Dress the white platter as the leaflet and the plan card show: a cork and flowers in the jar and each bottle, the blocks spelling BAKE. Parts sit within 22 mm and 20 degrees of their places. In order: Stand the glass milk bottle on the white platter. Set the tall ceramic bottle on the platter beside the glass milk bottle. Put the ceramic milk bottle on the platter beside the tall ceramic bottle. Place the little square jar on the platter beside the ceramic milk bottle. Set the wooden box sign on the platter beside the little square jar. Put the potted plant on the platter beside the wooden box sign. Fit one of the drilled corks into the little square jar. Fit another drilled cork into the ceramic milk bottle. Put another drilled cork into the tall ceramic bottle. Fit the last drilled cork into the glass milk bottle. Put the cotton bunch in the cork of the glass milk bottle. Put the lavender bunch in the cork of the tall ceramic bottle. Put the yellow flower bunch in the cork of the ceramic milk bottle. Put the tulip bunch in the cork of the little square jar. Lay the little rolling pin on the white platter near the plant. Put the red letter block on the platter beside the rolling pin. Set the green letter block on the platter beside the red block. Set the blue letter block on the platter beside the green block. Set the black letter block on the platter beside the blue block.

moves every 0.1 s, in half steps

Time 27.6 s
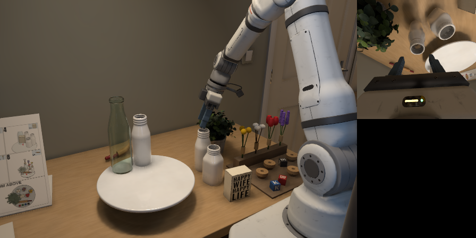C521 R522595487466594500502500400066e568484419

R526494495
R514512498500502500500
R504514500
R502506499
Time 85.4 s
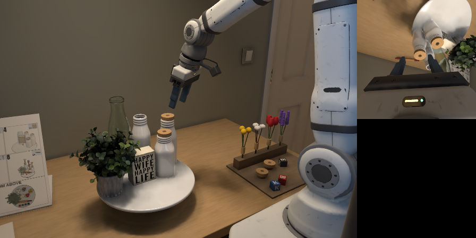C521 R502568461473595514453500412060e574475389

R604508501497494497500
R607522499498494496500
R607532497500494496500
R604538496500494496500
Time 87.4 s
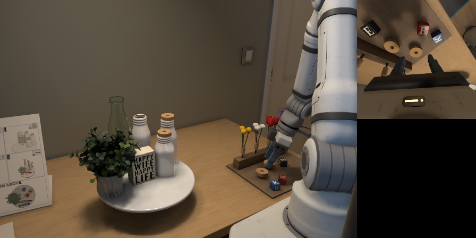C521 R580626468467594508476500403060e593486425

hold
hold
hold
R495514503
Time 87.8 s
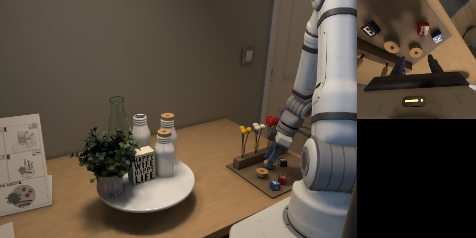C521 R580626468467594508476500403060e593486425

R490532507
R488542508
R489540505
R492532502
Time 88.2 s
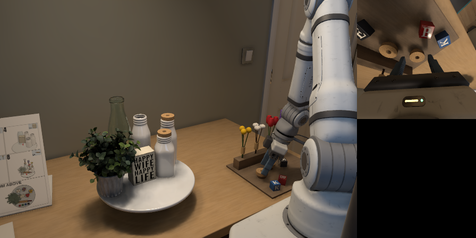C521 R578634469467594508476500403060e593491433

R494524501
R497514499
hold
hold
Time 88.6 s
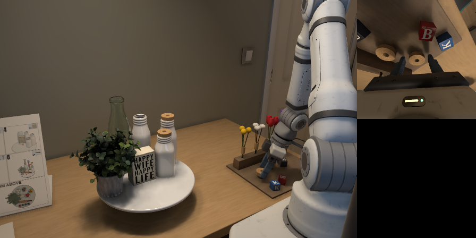C521 R577637469467594508476500403060e593493436

hold
R500500500500500500474
hold
hold
hold
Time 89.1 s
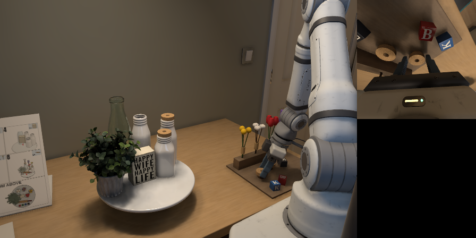C521 R577637469467594508476500403045e593493436

hold
hold
R500496500
R500478500
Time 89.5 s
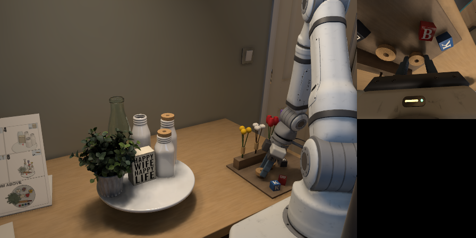C521 R577637469467594508476500403041e593493436

R498456501500500500504
R491434495
R482418489499500498500
R466412483
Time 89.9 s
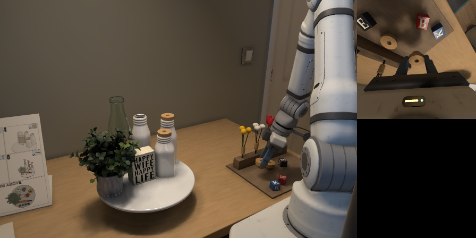C521 R575624468467594508475500403041e590485423

R450410477499500498500
R439416473499500498500
R432422472499500498500
R426426473
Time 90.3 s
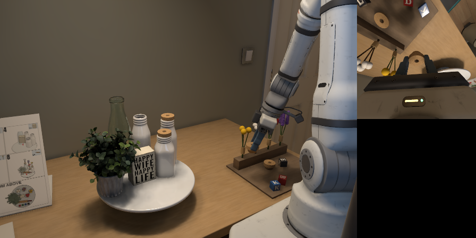C521 R563606463470595508475501403041e583476401

R420428475
R417432477500500500500
R415434478
R412436481498500501500
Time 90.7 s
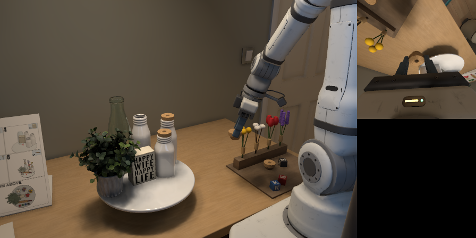C521 R546591457471595509475501403041e582474385

R410438486
R407440490
R405440491
R405442495
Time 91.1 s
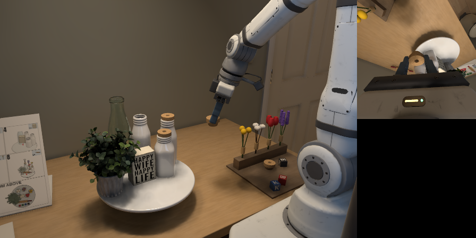C521 R526578454471595508475501403041e582474380

R405444500
R403446505
R402446508
R401450510502500504500
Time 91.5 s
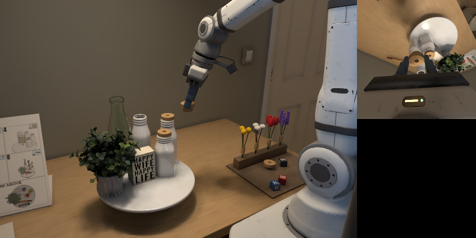C521 R506565455471595508475500403041e578474385

R401454515
R399460520
R397470525499500503500
R397488525500500504500
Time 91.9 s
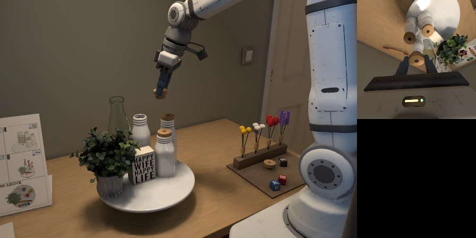C521 R484557459470595508475500403041e567476393

R404508522
R432528514502500504500
R460538505
R485524500
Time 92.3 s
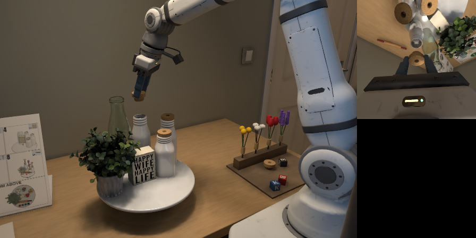C521 R469561462468594509475500403041e557480400

hold
R500500500
hold
hold
R504522498
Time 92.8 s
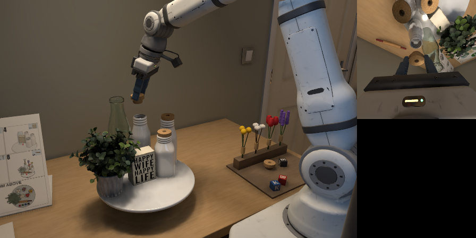C521 R468563462467594509475500403041e556480401

R508542498
R506552499
R504548500
R502540499
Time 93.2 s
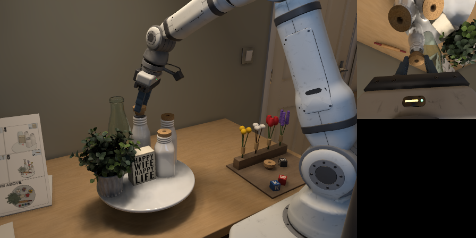C521 R470573462468594509475500403041e554481402

R502530499
R500522500
R500518500
R502512499
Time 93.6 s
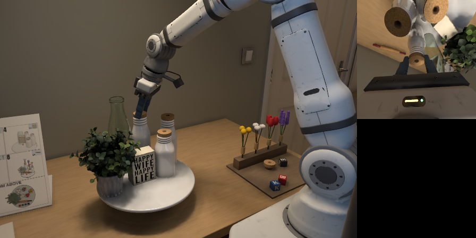C521 R470578462467594509475500403041e553482404

hold
hold
hold
R500500500500500500500
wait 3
R500500500500500500511
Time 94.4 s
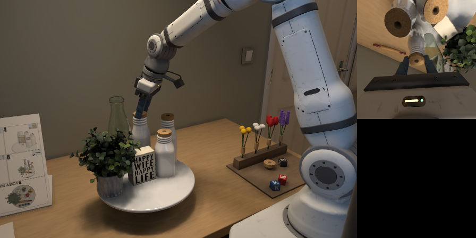C521 R470578462467594509475501403041e553482403

hold
hold
hold
R502492499
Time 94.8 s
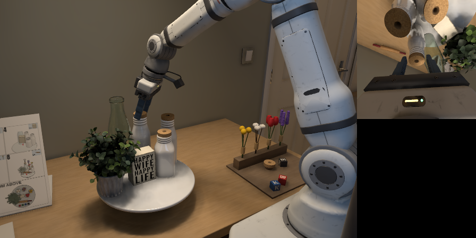C521 R470578462467594509475500403052e553482403

R505472497
R516454497499500498508
R532444498
R552450498499502498500
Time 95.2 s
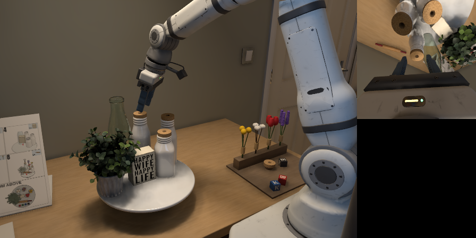C521 R473570461468594509475500403056e558480400

R578460497499504498500
R599476494498506496500
R609492492498506496500
R609508492498506496500
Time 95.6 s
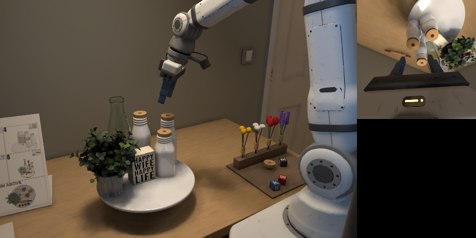C521 R493564460469595509472500404060e570476392

R607518493500506496500
R607526493500504496500
R607532493498504496500
R606536495499506498500
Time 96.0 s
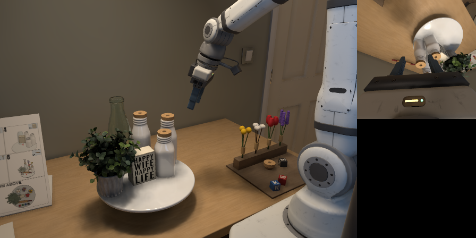C521 R516569458471595510468500405060e580474384

R602538497499506498500
R601540500499506498500
R601544504499506498500
R600546507501506497500
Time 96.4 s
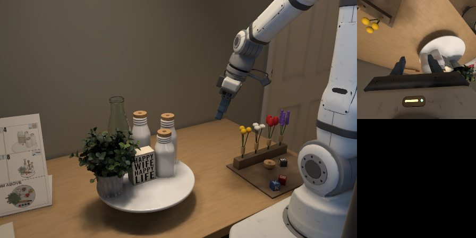C521 R537578458472595510464500407060e583473379

R599546509501506497500
R599546514500506500500
R599548518500506500500
R597552524
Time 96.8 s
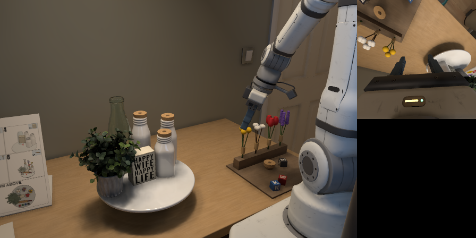C521 R558588461472595512460500408060e584474382

R594554527500504500500
R590554533500506500500
R586556539502506499500
R583560546502506499500
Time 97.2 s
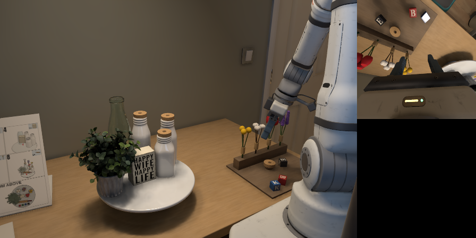C521 R578599468471595513457500410060e587476397

R574564552501506502500
R562572553503506501500
R543584551503506501500
R524586542503506501500
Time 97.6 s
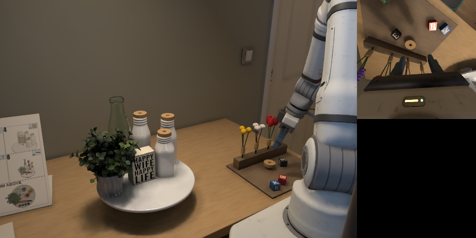C521 R591614478470594515453500412060e595483418

R509574529
R500552515502504499500
R496526506
hold
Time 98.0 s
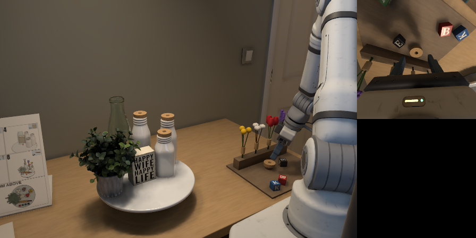C521 R591626482470594517451500413060e598489429

R500500500500500500500
hold
hold
R495514504
R491532509
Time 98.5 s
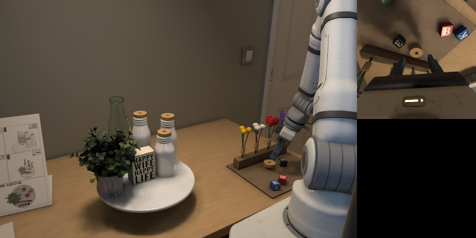C521 R591627483470594517451500413060e598490430

R489542510
R490540507
R493532503
R495524503
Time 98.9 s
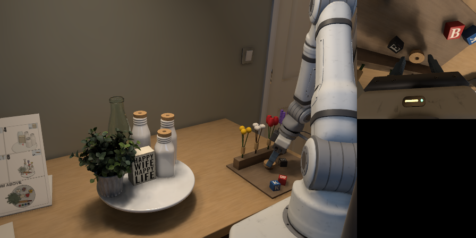C521 R589635484470594517451500413060e599495438

R496512502
hold
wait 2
R500500500500500500474
hold
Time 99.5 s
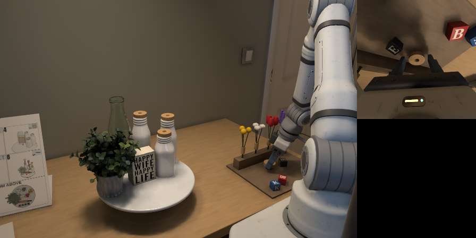C521 R589637484470594517451500413060e599496439

R500500500
hold
hold
hold
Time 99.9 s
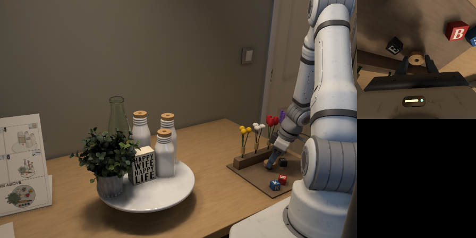C521 R589637484470594517451500413044e599496439

R500496500
R500480500
R499460498
R494448487499500498500
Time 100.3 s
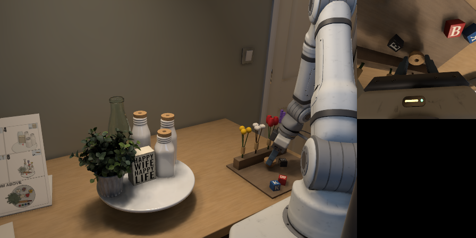C521 R589633484471594517451500413044e598494436

R486440474498500496500
R474432457496500495500
R465424448496500495500
R455420446497500493500
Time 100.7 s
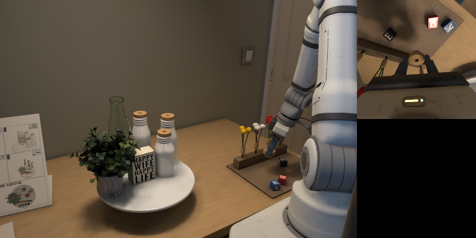C521 R583618476474595515451500413044e591483420

R450418448495498494500
R444420451496498495500
R441422454497500497500
R438424456497500497500
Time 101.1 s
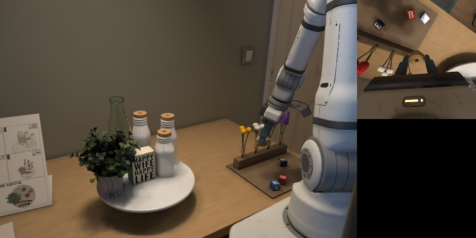C521 R572601466478597513451501413044e584475396

R432424459497500497500
R430426462497500497500
R427426466
R422428470497500499500
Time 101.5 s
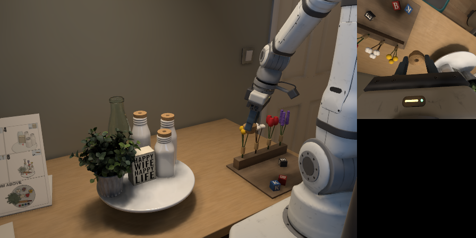C521 R557585457481597512451501413044e584473377

R419430473
R417430477
R415432478498498501500
R413434479
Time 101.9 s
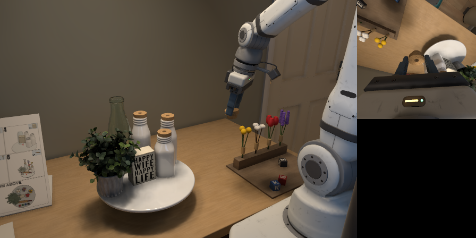C521 R540570451482598511451501413044e588474370

R410436482
R407438486
R406440488499500503500
R403442490
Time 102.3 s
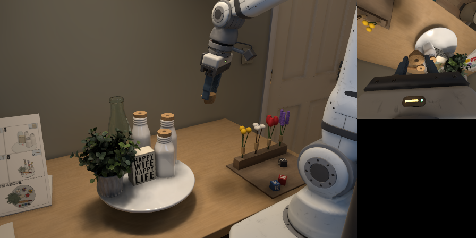C521 R521557448482598511451501413044e588474372

R402442492502500504500
R401446495
R400450498500500504500
R399452500501498506500
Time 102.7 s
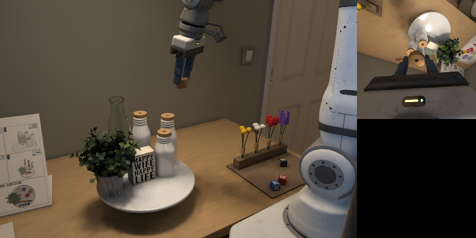C521 R500545446481597512451501413044e581474380

R397456501503498505500
R396460504503500505500
R395466507503500505500
R392474510503500507500
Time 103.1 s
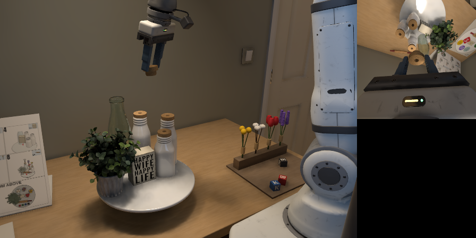C521 R478536447477596513451501413044e568475388

R393486512503500507500
R402508512504500509500
R415530513504500509500
R447542509
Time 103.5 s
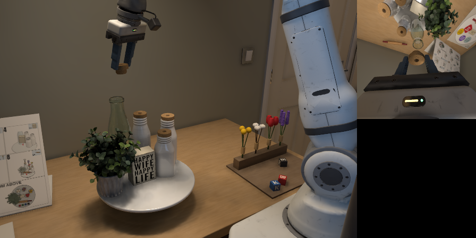C521 R457537450473595516451500413044e554480395

R474546505503500505500
R493530503
R500510500
hold
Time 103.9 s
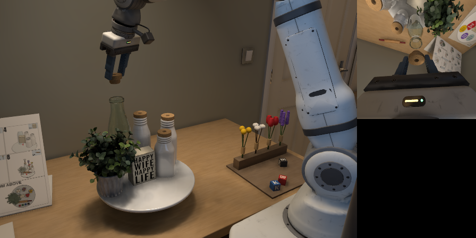C521 R454543451470594517451500413044e552481396

hold
hold
R501520502
R501542502
R501554502499500498500
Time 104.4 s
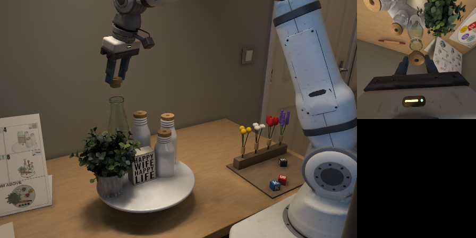C521 R454548451470594517451500413044e551481396

R501550502
R501538502
R502528499
R502522499
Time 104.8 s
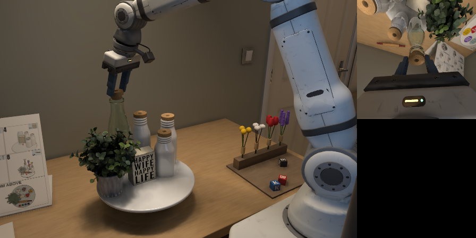C521 R454557451471594517451500413044e550482397

R500520500
R500512500
hold
hold
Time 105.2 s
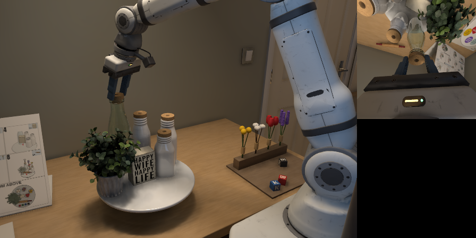C521 R454559451471594517451500413044e549482397

hold
R500500500500500500500
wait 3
R500500500500500500510
R500500500500500500508
hold
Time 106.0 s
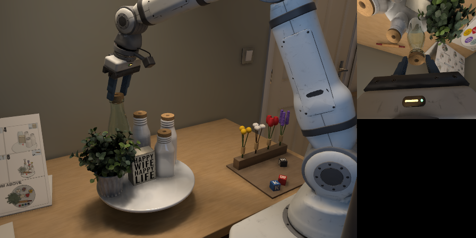C521 R454559451471594517451500413052e549482397

hold
R502490499
R505470497
R514452496500500500482
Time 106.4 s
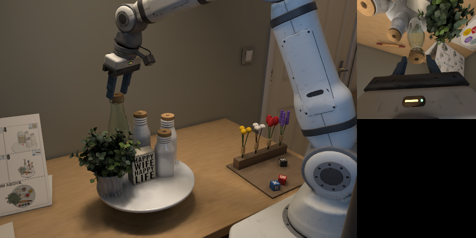C521 R454556451471594517451500413052e550481397

R527442496501500502500
R546446503502500504500
R575456514503502505500
R596472522505502506500
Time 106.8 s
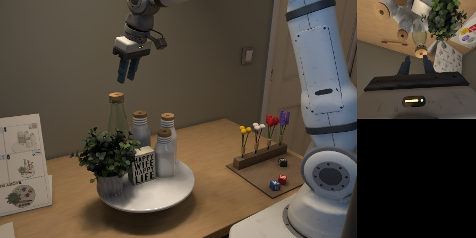C521 R464545452468593518451500413034e560478392

R604488525505502506500
R604502525503502507500
R603512527503502507500
R603516527505502506500
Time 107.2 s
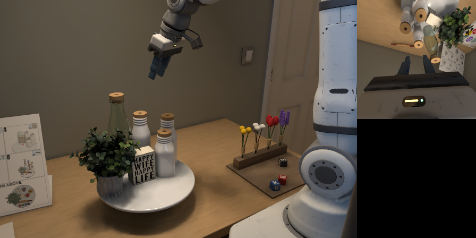C521 R486545457463590521449500414034e576474384

R602520526505504506500
R601526524505504506500
R601530524505502506500
R601534524505502506500
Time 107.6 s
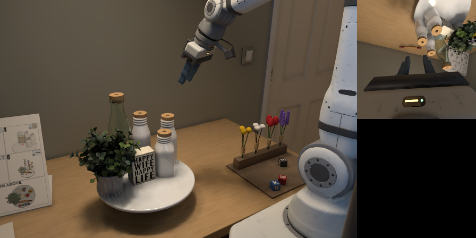C521 R508550463458587525448500415034e585473376

R599536523506504508500
R596538522506504508500
R598542521505504506500
R596546522506504508500
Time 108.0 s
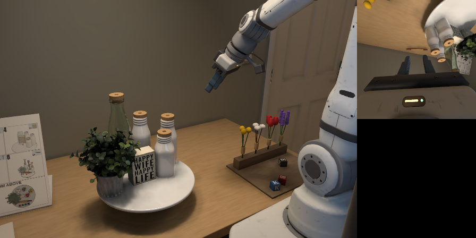C521 R529559467453583530446500416034e587474370

R593548521506504508500
R593550521506504508500
R592552519506502508500
R591556520506502508500
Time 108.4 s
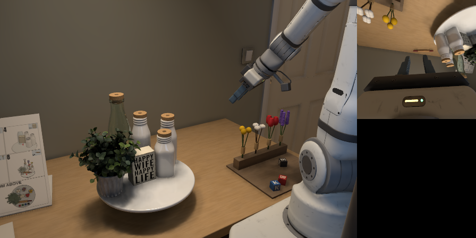C521 R550569472448578535444500417034e584474373

R589558521506504508500
R586560520507504510500
R584564519507504510500
R582568520507504510500
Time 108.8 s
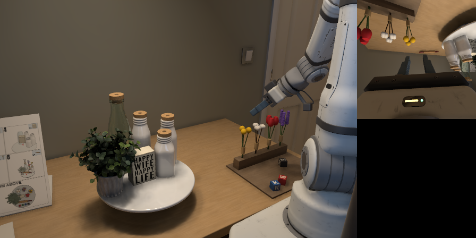C521 R568582476443572540442500419034e587474388

R578570521509504509500
R572574522509504509500
R564580523510504511500
R551584529508504512500
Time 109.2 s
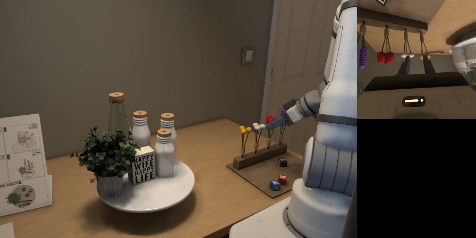C521 R584598481439564547439500420034e600481410

R530588537507504510500
R505580540509504509500
R485562535508504507500
R479538527
